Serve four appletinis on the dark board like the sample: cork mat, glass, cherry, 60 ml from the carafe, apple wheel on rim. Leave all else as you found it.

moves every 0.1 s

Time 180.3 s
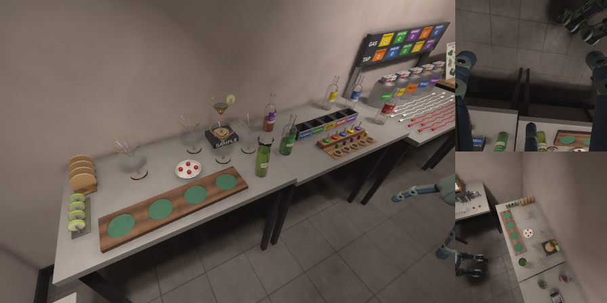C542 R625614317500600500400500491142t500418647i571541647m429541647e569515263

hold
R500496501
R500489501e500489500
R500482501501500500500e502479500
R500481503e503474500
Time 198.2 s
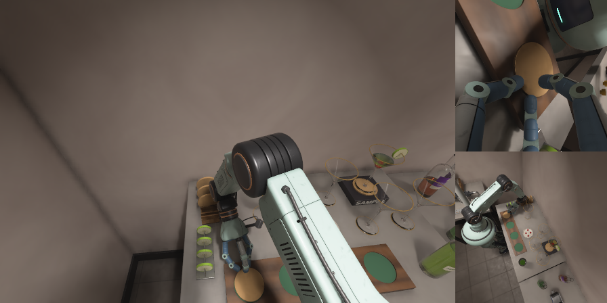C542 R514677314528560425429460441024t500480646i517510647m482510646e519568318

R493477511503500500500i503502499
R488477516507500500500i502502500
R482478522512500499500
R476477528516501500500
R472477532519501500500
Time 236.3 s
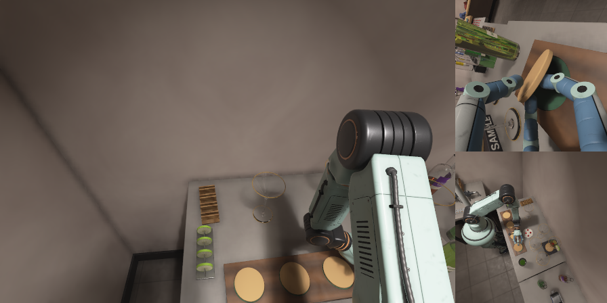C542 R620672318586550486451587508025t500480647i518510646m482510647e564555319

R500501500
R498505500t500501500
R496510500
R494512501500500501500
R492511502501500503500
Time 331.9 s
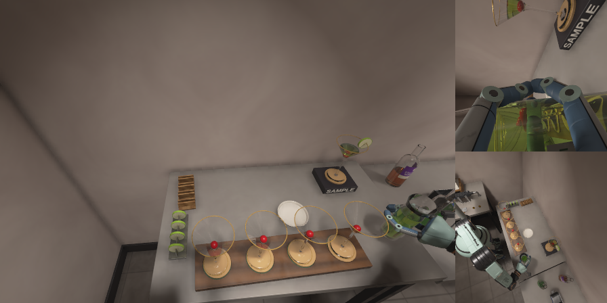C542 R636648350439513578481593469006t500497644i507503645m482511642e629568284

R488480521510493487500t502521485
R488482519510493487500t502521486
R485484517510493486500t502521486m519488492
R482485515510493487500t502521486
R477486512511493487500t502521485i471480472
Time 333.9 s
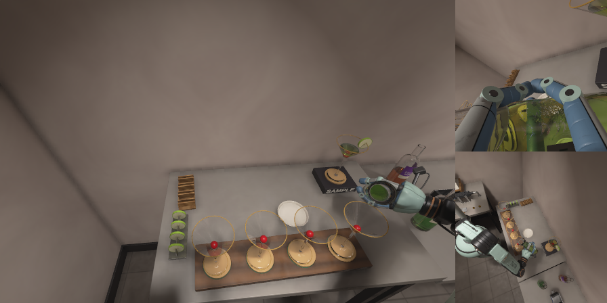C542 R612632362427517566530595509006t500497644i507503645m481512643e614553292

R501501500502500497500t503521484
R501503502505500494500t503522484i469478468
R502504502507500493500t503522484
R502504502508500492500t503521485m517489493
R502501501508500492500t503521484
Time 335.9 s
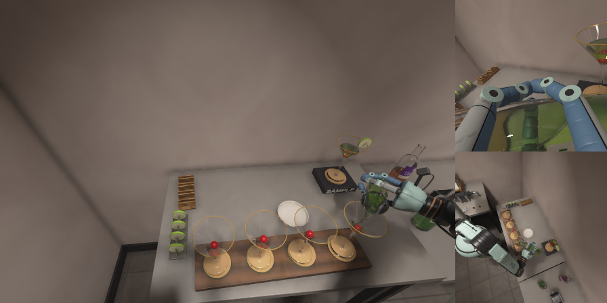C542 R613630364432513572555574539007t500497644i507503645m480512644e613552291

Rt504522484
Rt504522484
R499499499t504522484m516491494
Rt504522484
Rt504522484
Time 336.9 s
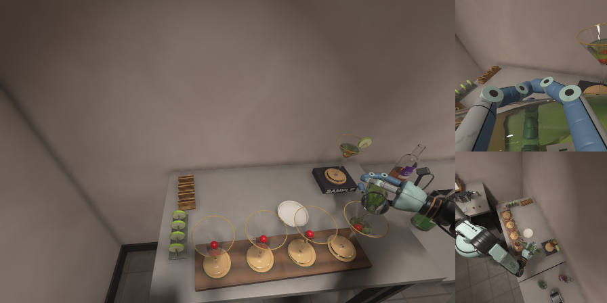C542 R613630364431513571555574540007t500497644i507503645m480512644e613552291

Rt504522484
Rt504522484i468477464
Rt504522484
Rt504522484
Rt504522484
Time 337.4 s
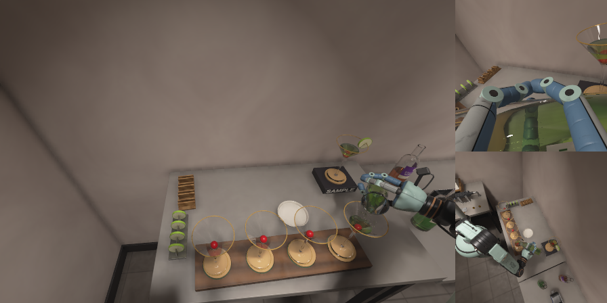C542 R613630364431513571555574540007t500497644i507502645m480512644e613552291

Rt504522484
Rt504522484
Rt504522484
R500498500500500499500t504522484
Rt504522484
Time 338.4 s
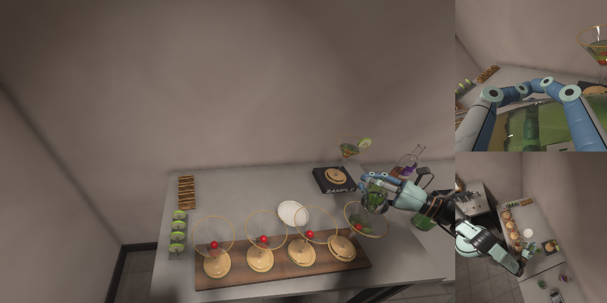C542 R613629364431514571556572540007t500497644i507502645m480513644e613552291

Rt504522484
Rt504522483
Rt504522484m515491495
Rt504522484
Rt504522484
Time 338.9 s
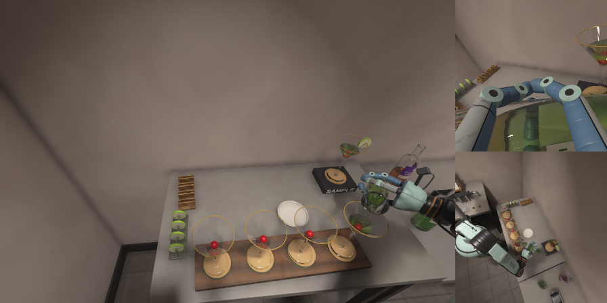C542 R613629364431514571556573540007t500497644i507502645m480512644e613552291

Rt504522484
Rt504522484
Rt504522484
Rt504522484
Rt504522484
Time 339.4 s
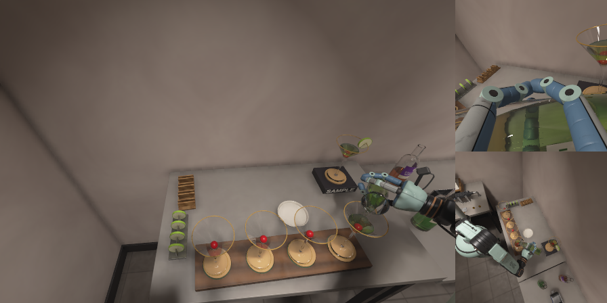C542 R613629364431514571556573540007t500497644i507502645m480512644e613552291

Rt504522484
Rt504522484
Rt504522484
Rt504522484
Rt504522484
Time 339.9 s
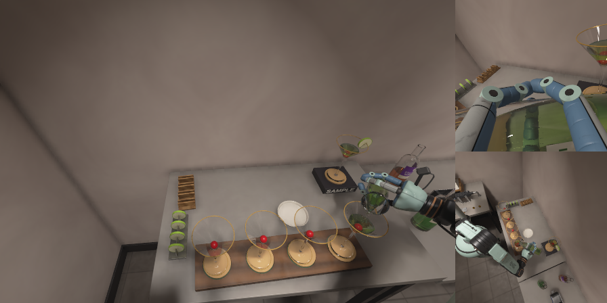C542 R613629364431514571556573540007t500497644i507502645m480512644e613552291

Rt504522484
R500499500500500500500t504522484
R500500500498500502500t504522484
R500501500495500504500t504522484
R500502500493500505500t504522484
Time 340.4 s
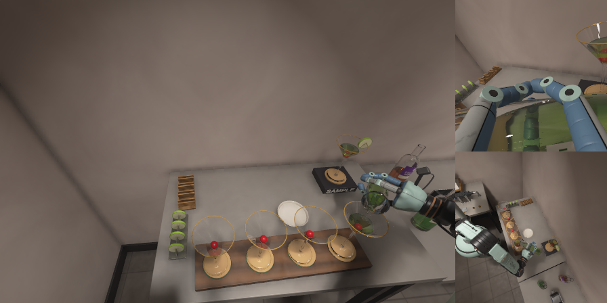C542 R613630364431513571553576538007t500497644i507502645m480512644e613552291

R500502500493501505500t504522484
R500501500493501505500t504522484
R499500499493500505500t504522484
R499499499493500505500t504522484
R500499499493500504500t504522484
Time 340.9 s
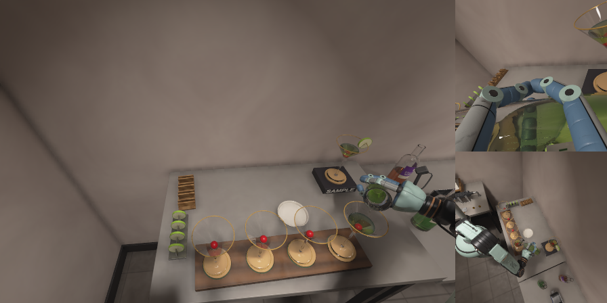C542 R613631364430515570545585527007t500497644i507502645m480512644e613553291

R500499499496500502500t504522484
Rt504522484
Rt504522484
Rt504522484
Rt504522484i468476463
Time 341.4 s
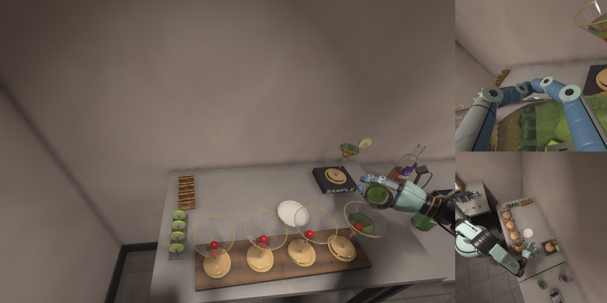C542 R613631363429516569543587524007t500497644i507502645m480512644e613553291

Rt504522484
Rt504522484
Rt504522484
Rt504522484
Rt504522484
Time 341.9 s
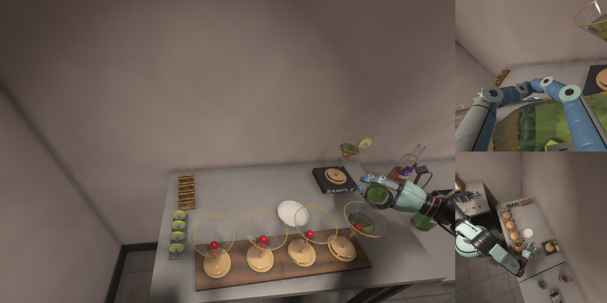C542 R613631363429516569543587524007t500497644i507502645m480512644e613553291

Rt504522484
Rt504522484
Rt504522484
Rt504522484
Rt504522484
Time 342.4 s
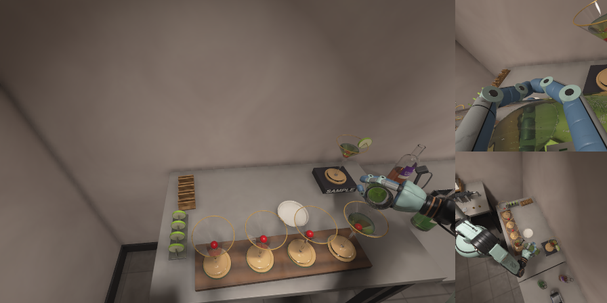C542 R613631363429516569543587524007t500497644i507502645m480512644e613553291

Rt504522484
Rt504522484
Rt504522484
Rt504522484
Rt504522484
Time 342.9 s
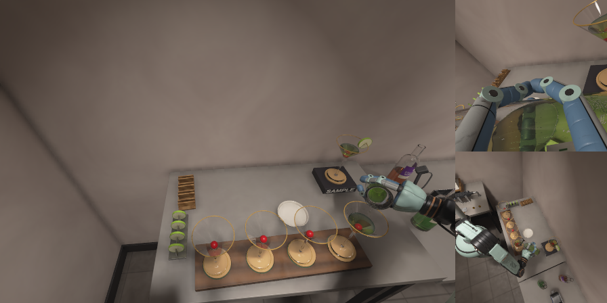C542 R613631363429516569543587524007t500497644i507502645m480512644e613553291

R499495501499498499500t504522484
R497486503499496498500t504522484
R493477506498492497500t504522484
R486469506498489496500t504522484
R478466506498487496500t504522484
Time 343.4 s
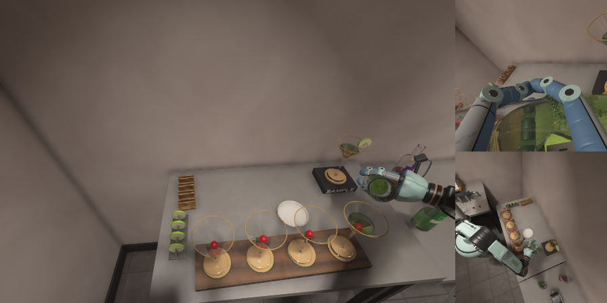C542 R610622365423519561543586527007t500497644i507502645m480513644e609549291

R471467503498486495500t504522484
R466473500498486495500t504522484
R463479498498486495500t504522484
R459486497497486496500t504522484
R458495496498487496500t504522484
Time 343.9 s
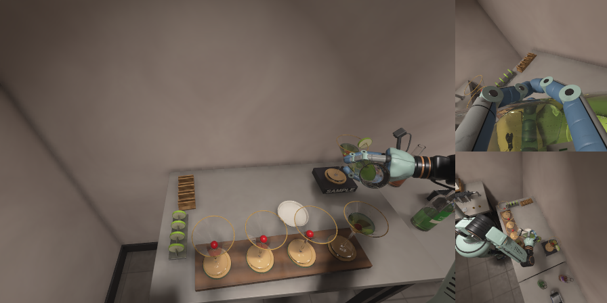C542 R590610364412528538541584534007t500497644i507502645m480513644e597540293

R458504495498487496500t504522484
R460513494498488496500t504522484
R463520495498490496500t504522484
R467525495499491497500t504522484
R470529495499492497500t504522484
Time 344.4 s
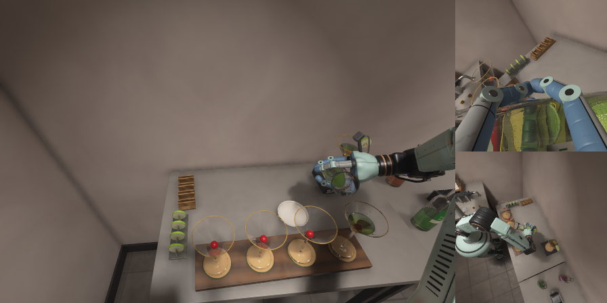C542 R569618361408534518539583541007t500497644i507502645m480513644e589539298

R472532496499494497500t504522484
R476532497500495497500t504522484
R483526498501496497500t504522484
R489519499504497497500t504522484
R495511500508499497500t504522484
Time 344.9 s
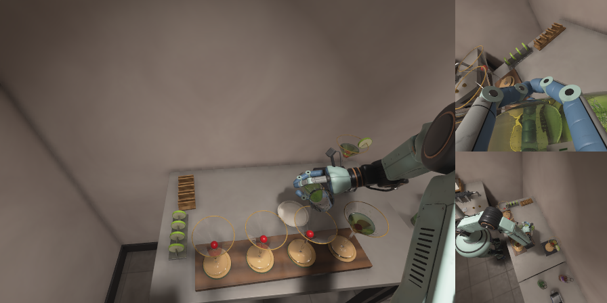C542 R558633359408537511538581546007t500497644i507502645m480513644e586545305

R500504501510500497500t504522484m515490494
R501497501510500498500t504522484
R501495501509500498500t504522484
R501495500508500497500t504522485m515491495
R501495500507500498500t504522485
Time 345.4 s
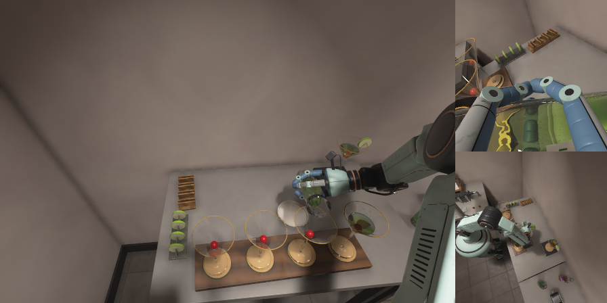C542 R558634360409537517540571559007t500496644i507502645m480512644e586543303

R500495500506500498500t504522485
R500495499505500498500t504522484
R500496499504500499500t504522484i468476464
R500496500504500499500t504522484
R500496500504500499500t500521486i471486477m527484484
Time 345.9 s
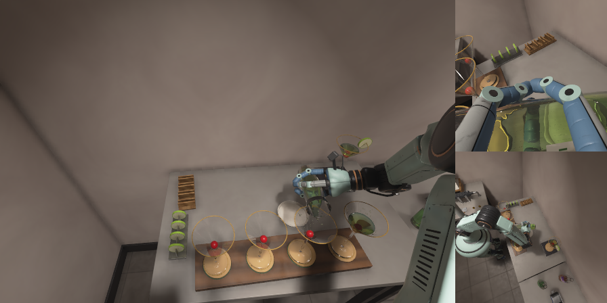C542 R558632360409537520541564565007t500496644i507502645m479512644e586541302

R500496500503500499500
R501496499503500498500
Rt500520486i471484476m523486488
R500498499501500499500
hold
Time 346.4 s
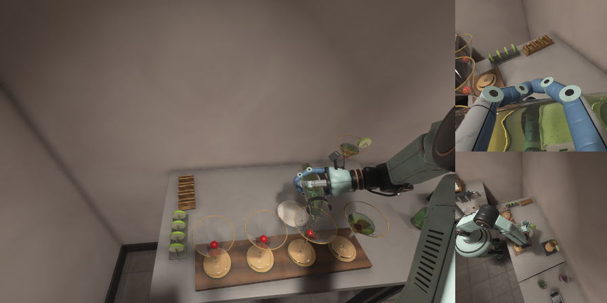C542 R558631360410537522541561568005t500497644i507503645m482510641e585540301

hold
hold
hold
hold
hold
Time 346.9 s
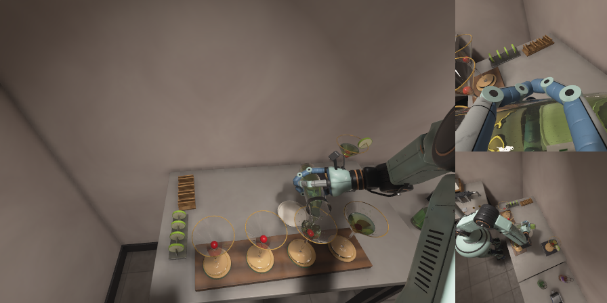C542 R558631360410537522541561568005t500497644i507503645m482510641e585540301

hold
hold
hold
hold
hold
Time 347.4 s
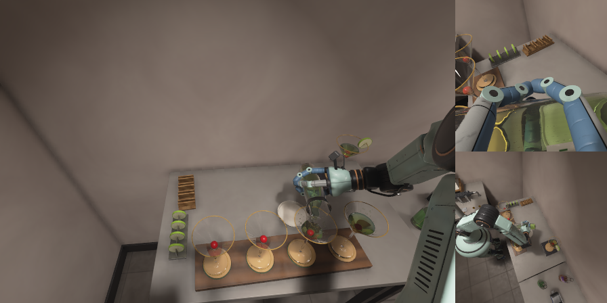C542 R558631360410537522541561568005t500497644i507503645m482510641e585540301

hold
R500499500501500499500
hold
hold
hold
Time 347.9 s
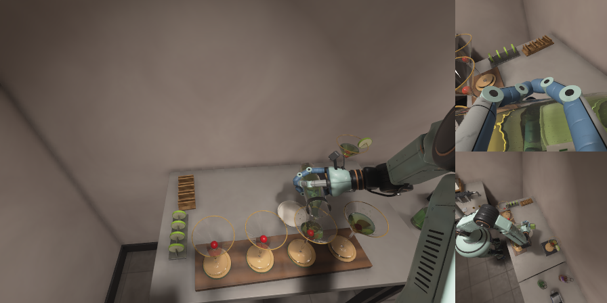C542 R558631360410537522542560568005t500497644i507503645m482510641e585540301

hold
hold
hold
hold
hold
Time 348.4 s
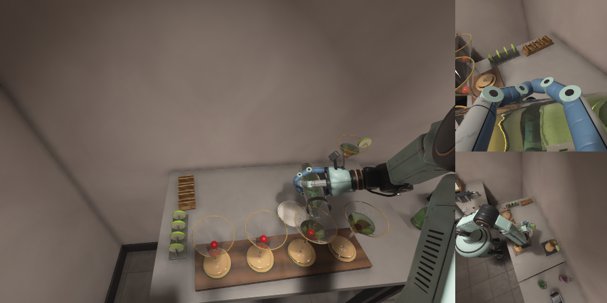C542 R558631360410537522542560568005t500497644i507503645m482510641e585540301

R500500500497500500500
R500501500494500501500
R501502500492500501500
R501502501492500501500
R500502500492500501500
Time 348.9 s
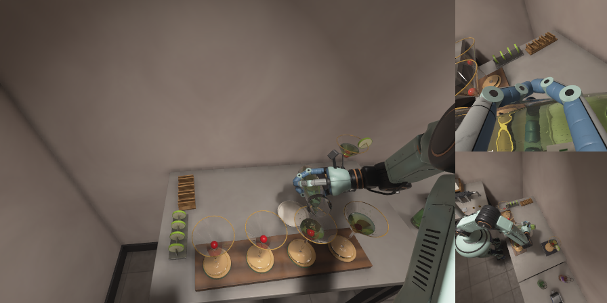C542 R558632360409537518540568561005t500497644i507503645m482510641e586542302

R500502499492500501500
R500501499492500500500
R500500499493500500500
R500499499496500500500
R500499500
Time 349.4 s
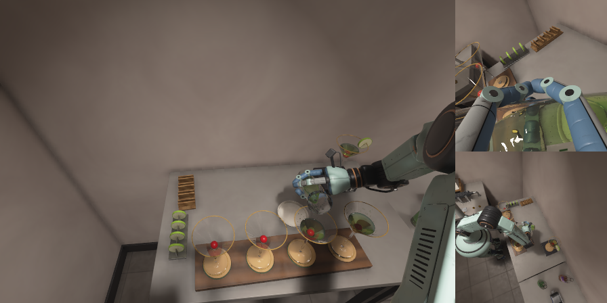C542 R558633359408538513539576552005t500497644i507503645m482510641e586543304

hold
hold
hold
hold
hold
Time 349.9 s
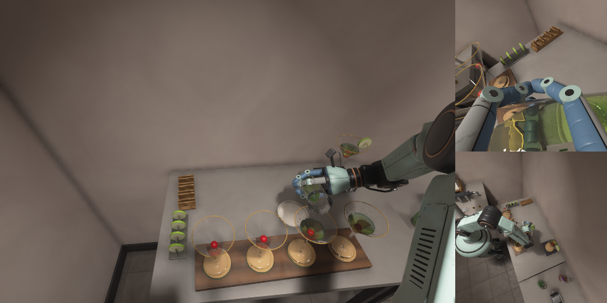C542 R558633360408537513539576552005t500497644i507503645m482510641e586543304

hold
hold
hold
hold
hold
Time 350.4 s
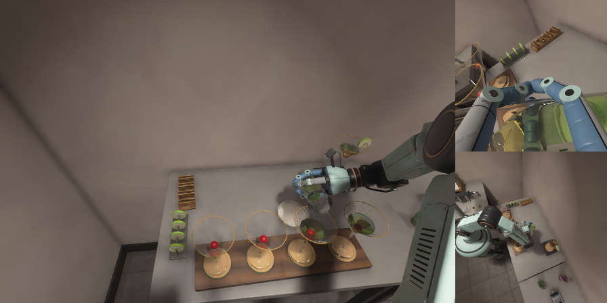C542 R558632360408537513539576552005t500497644i507503645m482510641e586543304

hold
hold
hold
hold
hold
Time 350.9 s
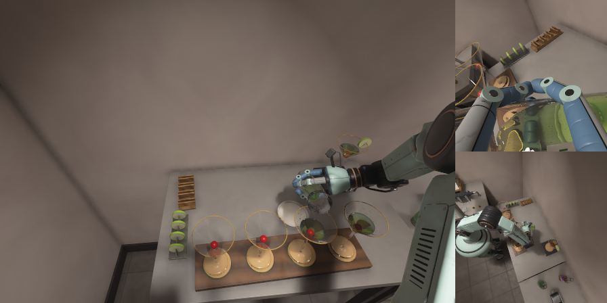C542 R558632360408537513539576552005t500497644i507503645m482510641e586543304

hold
hold
hold
hold
hold
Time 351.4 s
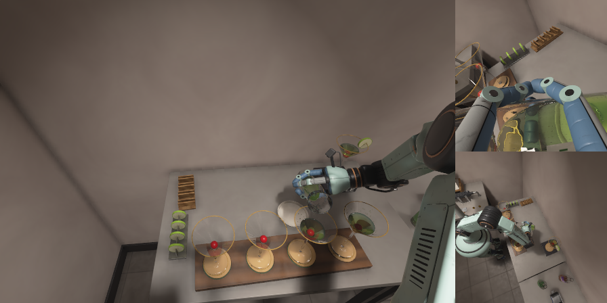C542 R558632360408537513539576552005t500497644i507503645m482510641e586543304

hold
hold
hold
R501503500502500499500
R501505500505500499500
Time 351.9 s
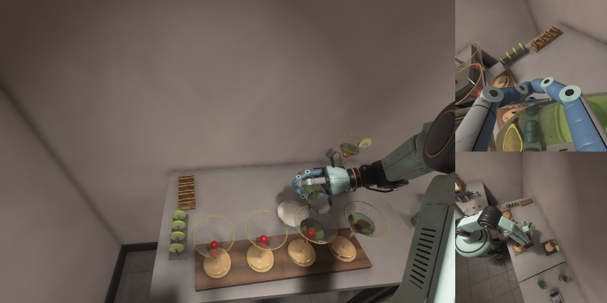C542 R558633360408537514539576553005t500497644i507503645m482510641e586544304

R500503500506500498500
R500500500505500498500
R500498500504500499500
R500497500504500499500
R501496500504500498500
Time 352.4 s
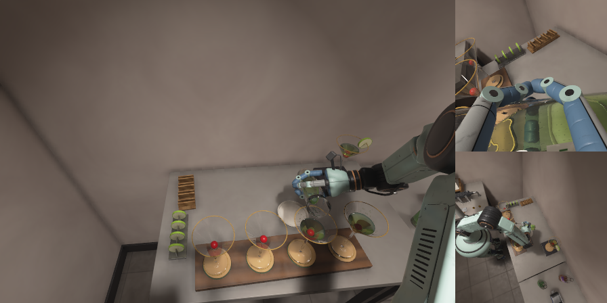C542 R558634360409537517540570559005t500497644i507503645m482510641e586543303

R501497500503500498500
R500497500503500499500
R500497500503500499500
R500497499502500499500
R500498499502500499500
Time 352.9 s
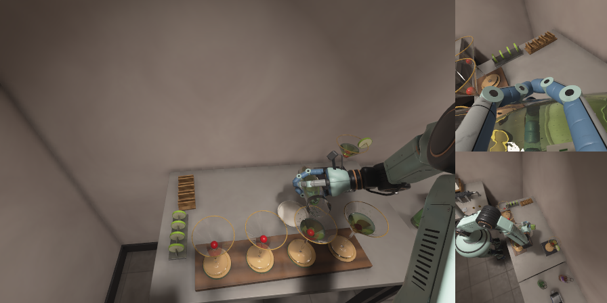C542 R558632360409537519541567563005t500497644i507503645m482510641e586542302

R500498500502500499500
R500497500503500499500
hold
R500497500502500499500
R500497500502500499500
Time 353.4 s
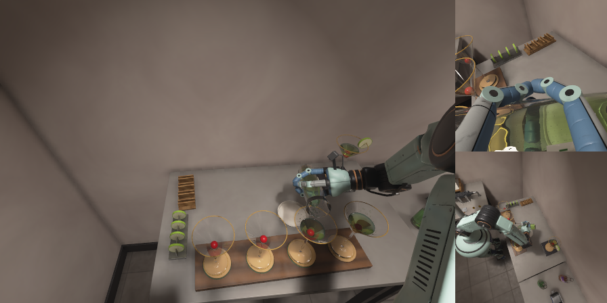C542 R558632360409537521541564565005t500497644i507503645m482510641e585541302

R500497500502500499500
R501498499502500499500
R501498499502500499500
hold
hold
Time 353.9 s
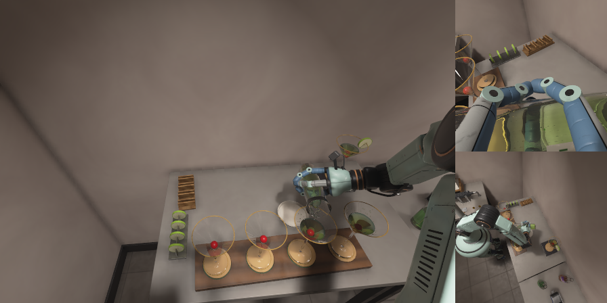C542 R558631360410537522541562567005t500497644i507503645m482510641e585540301

hold
R500499500
hold
hold
hold
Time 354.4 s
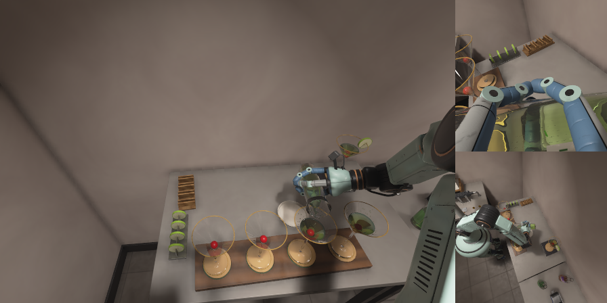C542 R558631360410537522541562567005t500497644i507503645m482510641e585541301

R500500500497500500500
R500502500494500500500
R500502500492500500500
R500501500492500501500
R500502500492500501500
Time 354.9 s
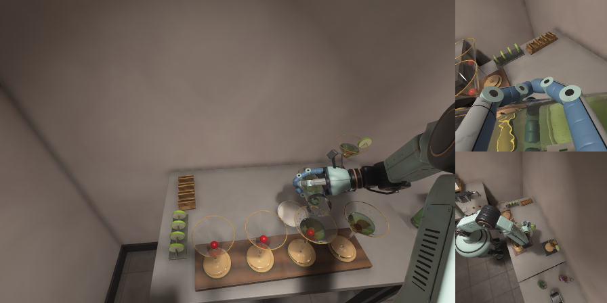C542 R558632360409537518540569560005t500497644i507503645m482510641e586542302

R501502499493500501500
R501501499493500501500
R500500499493500500500
R500499499495500500500
R500499500
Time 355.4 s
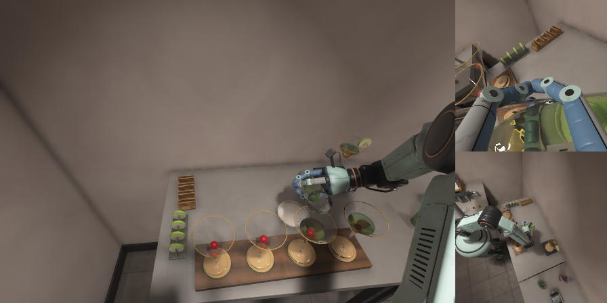C542 R558633359408537513538577551005t500497644i507503645m482510641e586544304

hold
R500499500
hold
hold
hold
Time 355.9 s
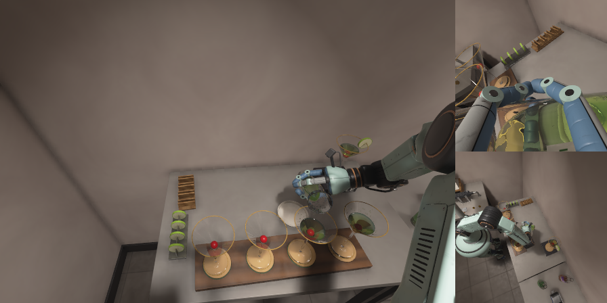C542 R558633359408537513538577551005t500497644i507503645m482510641e586544304

hold
hold
hold
hold
hold
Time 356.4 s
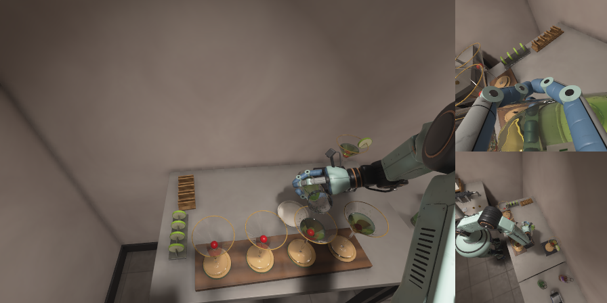C542 R558633359408537513538577551005t500497644i507503645m482510641e586544304

hold
hold
hold
hold
hold
